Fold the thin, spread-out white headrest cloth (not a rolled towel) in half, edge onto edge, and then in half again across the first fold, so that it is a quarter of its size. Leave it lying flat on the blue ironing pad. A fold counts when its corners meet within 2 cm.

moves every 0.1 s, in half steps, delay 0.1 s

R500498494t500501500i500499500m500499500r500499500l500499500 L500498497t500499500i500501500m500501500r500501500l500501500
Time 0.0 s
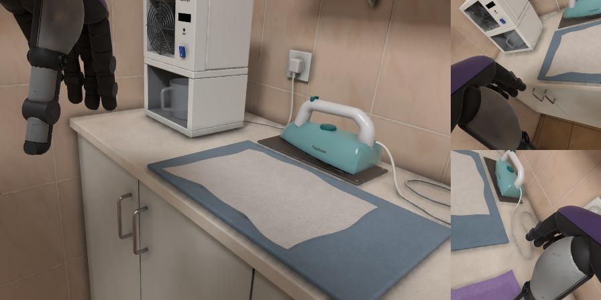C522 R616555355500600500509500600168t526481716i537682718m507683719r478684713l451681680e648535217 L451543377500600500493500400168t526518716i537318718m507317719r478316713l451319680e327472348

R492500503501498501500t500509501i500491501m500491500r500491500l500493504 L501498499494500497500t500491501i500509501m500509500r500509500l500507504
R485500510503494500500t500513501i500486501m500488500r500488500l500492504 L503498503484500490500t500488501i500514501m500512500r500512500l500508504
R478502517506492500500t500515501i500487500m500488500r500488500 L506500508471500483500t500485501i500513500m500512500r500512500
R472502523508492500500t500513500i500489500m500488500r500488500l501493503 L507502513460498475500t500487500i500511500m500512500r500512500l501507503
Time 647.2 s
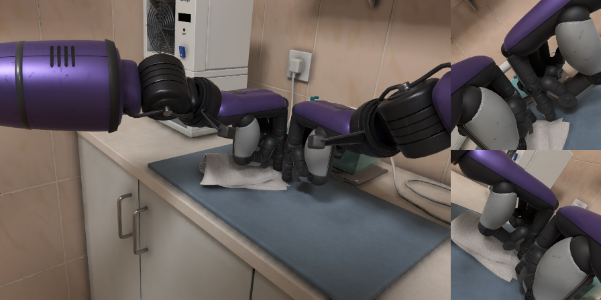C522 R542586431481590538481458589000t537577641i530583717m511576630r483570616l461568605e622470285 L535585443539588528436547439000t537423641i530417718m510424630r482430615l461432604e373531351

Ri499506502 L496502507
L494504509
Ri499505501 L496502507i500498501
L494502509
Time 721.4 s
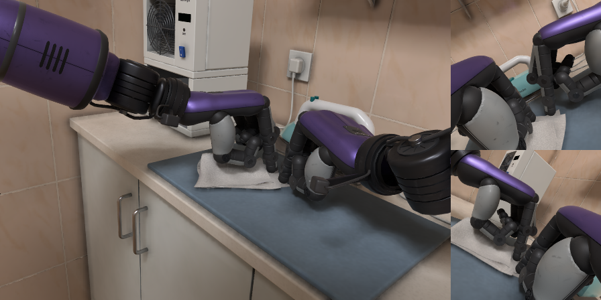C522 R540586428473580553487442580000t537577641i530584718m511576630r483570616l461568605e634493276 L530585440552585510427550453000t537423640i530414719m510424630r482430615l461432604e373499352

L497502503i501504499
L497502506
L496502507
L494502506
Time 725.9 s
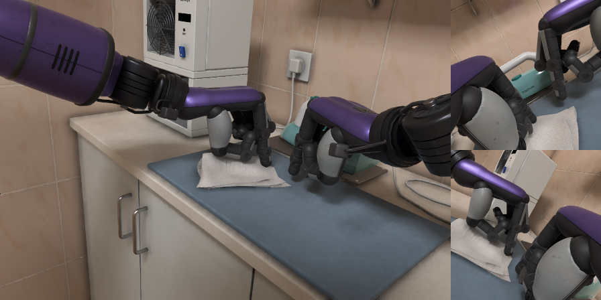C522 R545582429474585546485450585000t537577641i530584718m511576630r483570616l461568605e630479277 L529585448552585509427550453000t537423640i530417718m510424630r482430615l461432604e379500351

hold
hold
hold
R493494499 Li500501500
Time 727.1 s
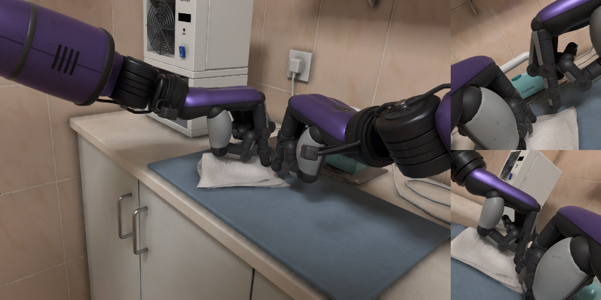C522 R535581430474583549485446583000t537577641i530584718m511576630r483570616l461568605e628478281 L529585448552585509427550453000t537423640i530417718m510424630r482430615l461432604e379500351

R483510500e485530536
R489510500503498503500e484516531 Li499497501
R496512499e482508530 Li499496501
Re486514526 Li499496501
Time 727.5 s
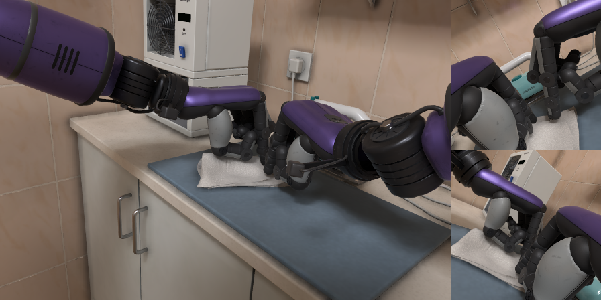C522 R532584430473581553486443581000t537577641i530584718m511576630r483570616l461568605e627482284 L529585448552585509427550453000t537423640i530417718m510424630r482430615l461432604e379500351

hold
Li499496501
R500498497
hold
R500500497 Li499495502
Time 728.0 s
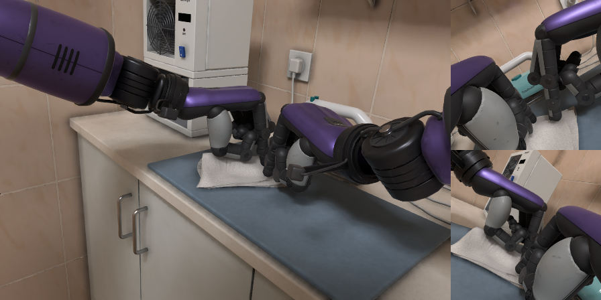C522 R532584430473581553486443581000t537577641i530584718m511576630r483570616l461568605e627482285 L529585448552585509427550453000t537423640i530417718m510424630r482430615l461432604e379500351

hold
R501502499
R501502499
Li500499500
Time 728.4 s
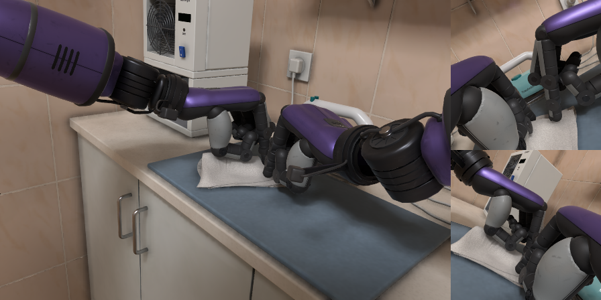C522 R532585430473581553486443581000t537577641i530584718m511576630r483570616l461568605e627483285 L529585448552585509427550453000t537423640i530413719m510424630r482430615l461432604e379500351

Li499500500
Li499498501
R500500497 Li499498501
Ri499500500 Li500503499
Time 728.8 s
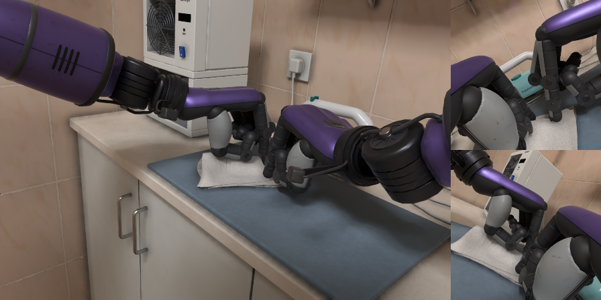C522 R532585430473580553486443581000t537577641i530584718m511576630r483570616l461568605e627483285 L529585448552585509427550453000t537423640i529413719m510424630r482430615l461432604e379500351

hold
Li500504499
Li501504499
Ri500499500 Li501504499
R500500500 Li500504499
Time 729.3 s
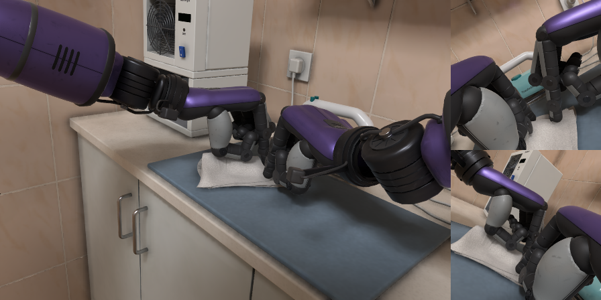C522 R532585430473580553486443581000t537577641i530584718m511576630r483570616l461568605e627483285 L529585448552585509427550453000t537423640i530415719m510424630r482430615l461432604e379500351

hold
R500500497
hold
R500502497 Li500504499
hold
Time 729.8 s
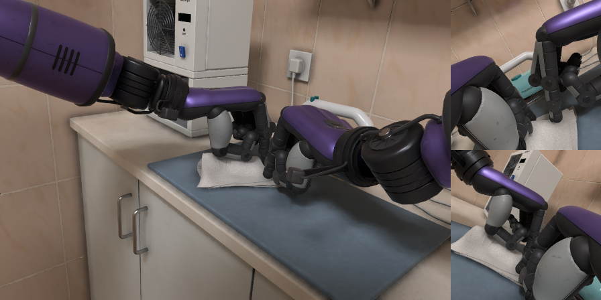C522 R532585430473580553486442581000t537577641i530584718m511576630r483570616l461568605e627483285 L529585448552585509427550453000t537423640i530416718m510424630r482430615l461432604e379500351

hold
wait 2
R501500499
R504500496 Li500501500
R508500494
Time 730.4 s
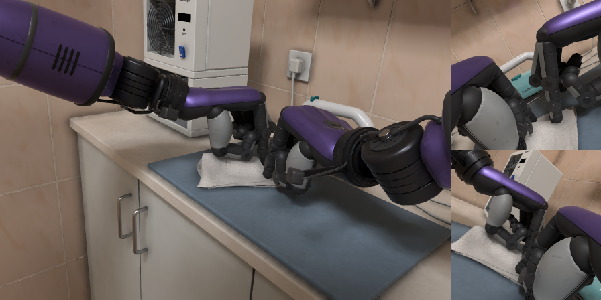C522 R532586430473580553486442581000t537577641i530584718m511576630r483570616l461568605e627484285 L529585448552585509427550453000t537423640i530418717m510424630r482430615l461432604e379500351

R510500496
R511500494
R511500494
R511500494i500498499 Li500501499
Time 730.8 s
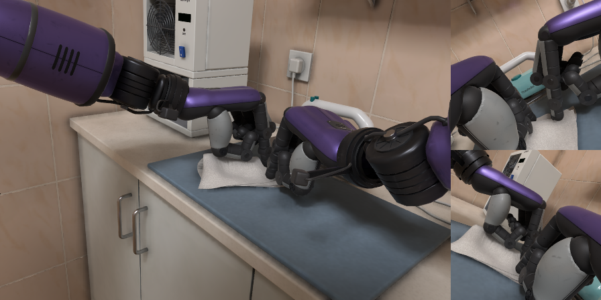C522 R534586430473580553486442581000t537577641i530585718m511576630r483570616l461568605e628484283 L529585448552585509427550453000t537423640i530416718m510424630r482430615l461432604e379500351

R511500494
R510500496i500498499
Ri500496498 Li499497501
Ri501494498 Li499496501
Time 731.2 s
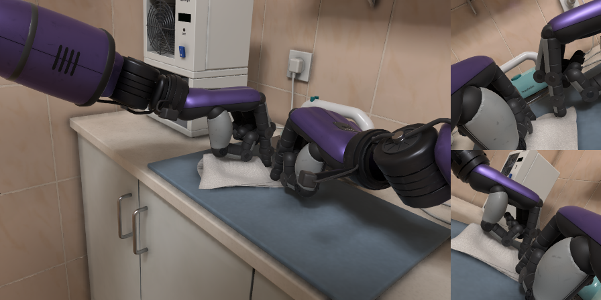C522 R536586429473580553486442581000t537577641i530584718m511576630r483570616l461568605e629485281 L529585448552585509427550453000t537423640i530415718m510424630r482430615l461432604e379500351

hold
Ri501493497
Ri501493497 Li501508498
Ri501492497 Li502510497
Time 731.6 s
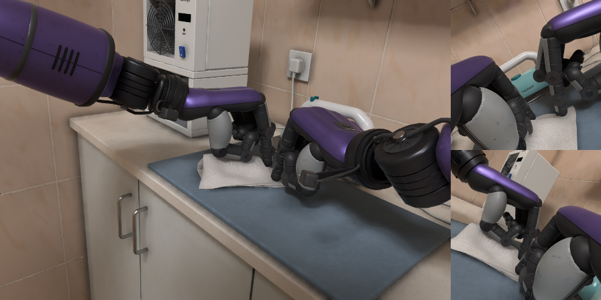C522 R536586429473580553486442581000t537577641i531580717m511576630r483570616l461568605e629485281 L529586448552585509427550453000t537423640i529412719m510424630r482430615l461432604e379500351

Ri502490496 Li502511496
Li502509496
Ri501494497 Li501508497
Ri501495498 Li501507497
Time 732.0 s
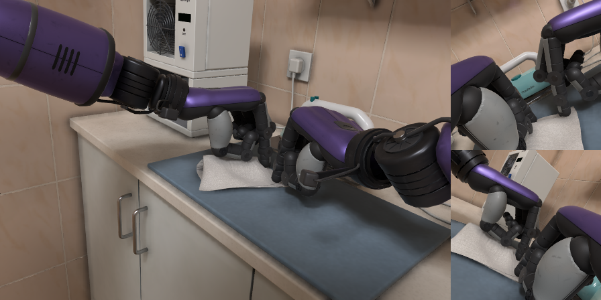C522 R536585429473580553486442581000t537577641i532575714m511576630r483570616l461568605e629485281 L529585448552585509427550453000t537423640i531421716m510424630r482430615l461432604e379500351

Ri500497499 Li501507497
Li501507497
Ri501493497
Ri501495498 Li501506497
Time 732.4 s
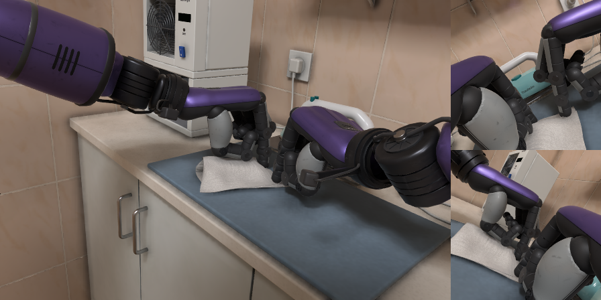C522 R536585429473580553486442581000t537577641i532575715m511576630r483570616l461568605e629485281 L529585448552585509427550453000t537423640i532425714m510424630r482430615l461432604e379500351

hold
Ri500498499
Ri500499499
Ri500499499 Li501504498
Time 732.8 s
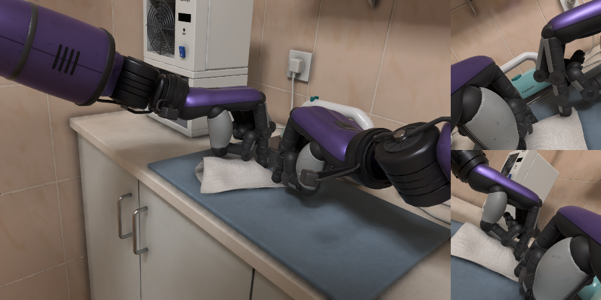C522 R536585429473580553486442581000t537576641i532575715m511576630r483570616l461568605e629485281 L529585448552585509427550453000t537423640i532427713m510424630r482430615l461432604e379500351

Ri499501500
R500498497i499501500 Li501505498
R500494497
R501488496i500499500
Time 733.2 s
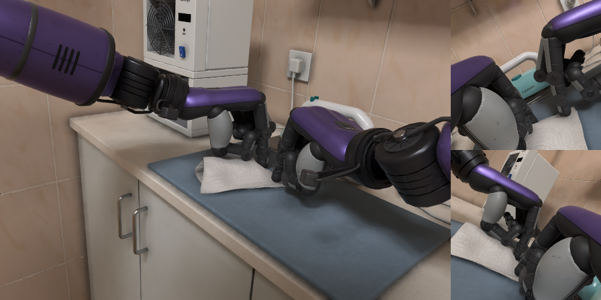C522 R536585429473581553486443581000t537577641i531577715m511576630r483570616l461568605e629485281 L529585448552585509427550453000t537423640i533428713m510424630r482430615l461432604e379500351

R506482494i500498499
R511478494499500499500i500500501
R517482497494500497500i499506503
R523486500491500497500i499508503
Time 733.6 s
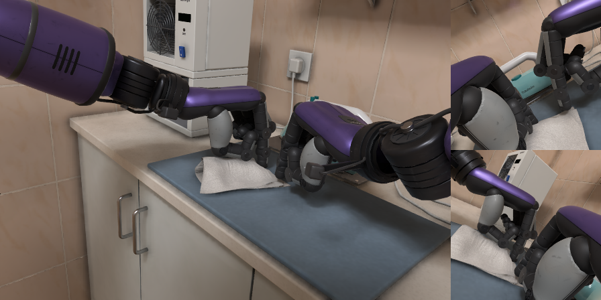C522 R538582428473581552486443581000t537577641i531577715m511576630r483570616l461568605e630483279 L529585448552585509427550453000t537423640i533429713m510424630r482430615l461432604e379500351

R524490501491498497500i499504501 Li500503499
R524492501494498497500i499503501
R521496501494500497500i499503501
R514496500 Li500502499
